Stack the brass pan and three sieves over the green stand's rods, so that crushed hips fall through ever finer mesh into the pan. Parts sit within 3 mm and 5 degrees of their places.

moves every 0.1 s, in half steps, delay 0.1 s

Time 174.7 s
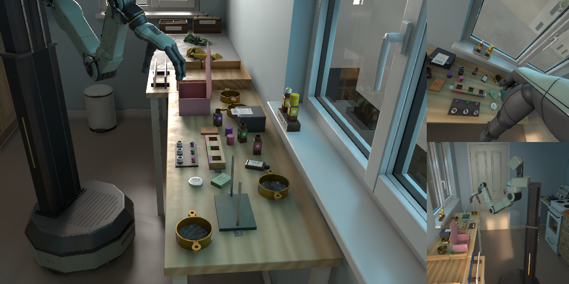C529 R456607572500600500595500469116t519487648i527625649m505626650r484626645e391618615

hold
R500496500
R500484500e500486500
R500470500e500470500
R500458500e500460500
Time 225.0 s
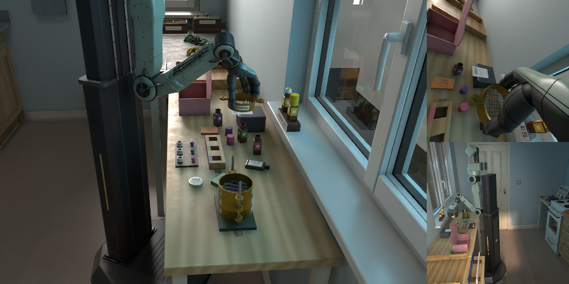C529 R524641590509599493557500582097t520501649i527616650m505617650r484611645e440629596

R496486382496546500500
R494486378496548500500
R492488376496550500500
R492490376498550500500
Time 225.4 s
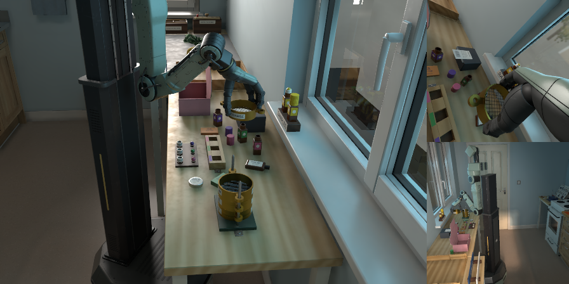C529 R523637561506599490585500552097t520501649i527616650m505617650r484611645e446630594

R490492376498550500500
R490492374496550500500
R490492374496550500500
R492494374496550500500
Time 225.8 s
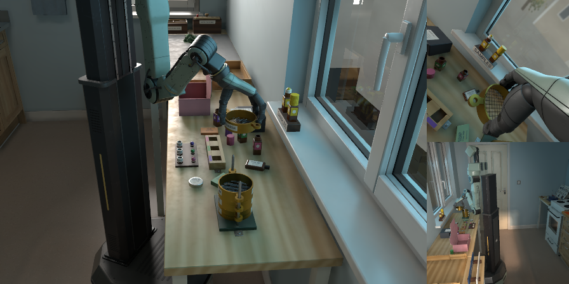C529 R520635534502599489599500516097t520501649i527616650m505617650r484611645e452630586

R492496372496550502500
R492500374496550502500
R492506384496546500500
R495512396496540500500
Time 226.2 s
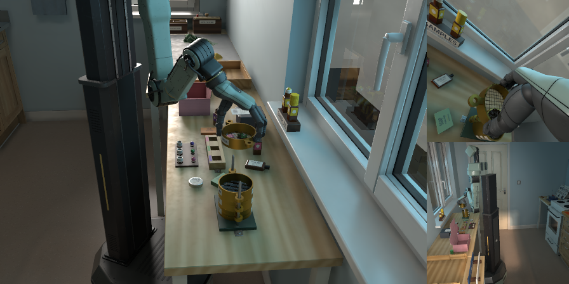C529 R517635510497599488598501482097t520501649i527616650m505617650r484611645e455628578

R496518424496530500500
R499524452496518500500
R501524474496510500500
R502518488
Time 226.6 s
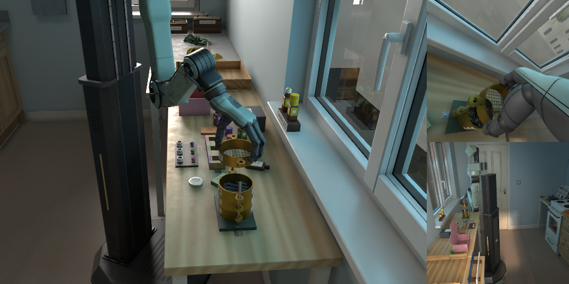C529 R516639492495599488591500458097t520501649i527616650m505617650r484611645e457627573

R500512496
R500504500t499516501
hold
hold
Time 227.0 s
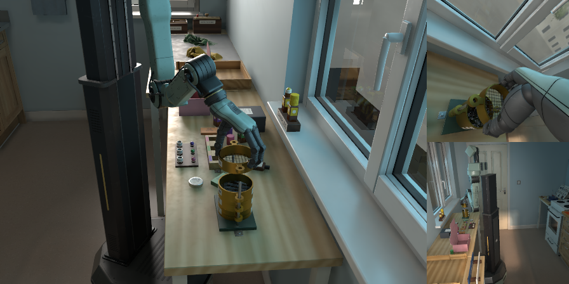C529 R516642492494599488590500457097t519501649i527616650m505617650r484611645e457628574

R502516500498498502500
R502532500
R500536500498498502500
R500532500
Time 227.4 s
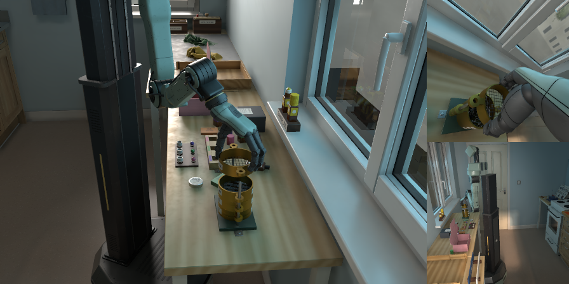C529 R516646491493599487591501458097t519501649i527616650m505617650r484611645e456628576

R500528502
R500526502
R500526500
R500526500
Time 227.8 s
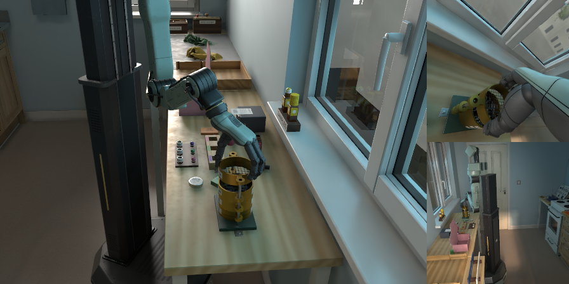C529 R516652491493599486591501459097t519501649i527616650m505617650r484611645e455628578

R498522500
R498516502t501516501
R500508500
hold
